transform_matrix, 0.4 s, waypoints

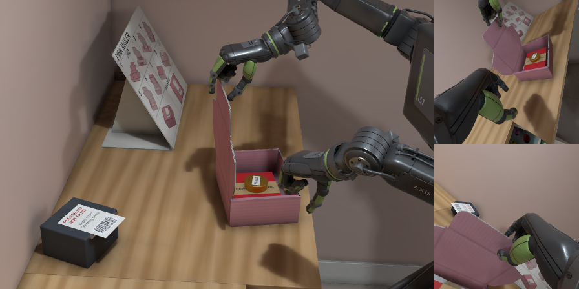R 565 -52 268, 40 0 -92, 92 1 40, 17, tips 15 25 125, 15 70 125, 6 43 75, -10 40 66, -21 39 60. L 458 242 175, 12 -18 -98, -54 82 -22, 26, tips 15 -18 125, 15 -75 125, 6 -43 74, -10 -40 66, -21 -39 59. Base. Camera 783 1279 872, -14 -87 -48, -99 14 3
right matrix: -0.008 0.917 0.398 0.565 1.000 0.008 0.002 -0.052 -0.001 0.398 -0.917 0.268; gripper: 0.017; thumb: 0.015 0.025 0.125; index: 0.015 0.070 0.125; middle: 0.006 0.043 0.075; ring: -0.010 0.040 0.066; little: -0.021 0.039 0.060
left matrix: -0.834 -0.537 0.122 0.458 -0.551 0.815 -0.179 0.242 -0.003 -0.217 -0.976 0.175; gripper: 0.026; thumb: 0.015 -0.018 0.125; index: 0.015 -0.075 0.125; middle: 0.006 -0.043 0.074; ring: -0.010 -0.040 0.066; little: -0.021 -0.039 0.059
base: 0.000 0.000 0.000

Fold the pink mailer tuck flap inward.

right matrix: -0.008 0.927 0.375 0.565 1.000 0.008 0.002 -0.051 -0.001 0.375 -0.927 0.269; gripper: 0.006; thumb: 0.015 0.032 0.125; index: 0.015 0.063 0.125
left matrix: -0.834 -0.537 0.122 0.457 -0.551 0.815 -0.179 0.242 -0.003 -0.217 -0.976 0.175; thumb: 0.015 -0.018 0.124; index: 0.016 -0.075 0.125; middle: 0.006 -0.043 0.073
